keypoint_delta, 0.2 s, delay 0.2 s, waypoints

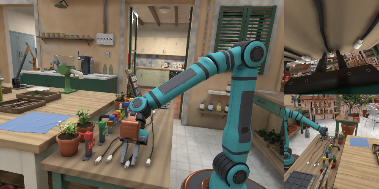R -31 366 554, -15 71 -69, 98 0 -22, 29. Camera 382, 1 20 98, 100 -6 0

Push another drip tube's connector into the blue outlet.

R500499499524501496476501507
